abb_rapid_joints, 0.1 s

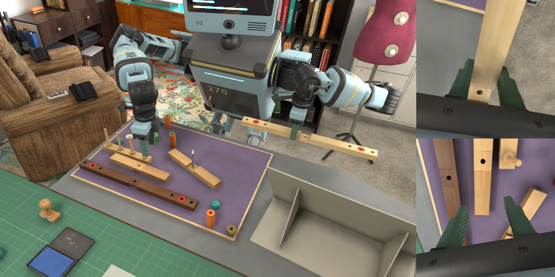R joints 150 13 -120 72 -56 80 125, 593 -94 130, 1 -1 -100, -98 -22 -1, 51. L joints 132 81 -75 140 112 -106 -27, 313 330 134, 0 0 -100, -100 -1 0, 33. Torso joints 355. Base. Camera 1235 411 798, -71 -32 -62, -42 91 1
T_ROB_R: MoveAbsJ [149.9,13.1,-119.9,71.7,-56.3,80.2,125.3], vmax, fine, tool0;
T_ROB_R: g_MoveTo 51.3;
T_ROB_L: MoveAbsJ [132.1,80.7,-74.8,139.5,112.0,-105.6,-27.4], vmax, fine, tool0;
T_ROB_L: g_MoveTo 33.5;
Set_torso [355.2];
Set_base [0.0,0.0,0.0];

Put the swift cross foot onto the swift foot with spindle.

T_ROB_R: MoveAbsJ [146.7,14.0,-122.0,73.1,-58.4,76.0,138.2], vmax, fine, tool0;
T_ROB_L: MoveAbsJ [132.3,80.6,-74.6,139.5,112.3,-105.9,-27.3], vmax, fine, tool0;
T_ROB_L: g_MoveTo 23.8;
Set_torso [354.2];
Set_base [-0.1,-0.1,0.0];
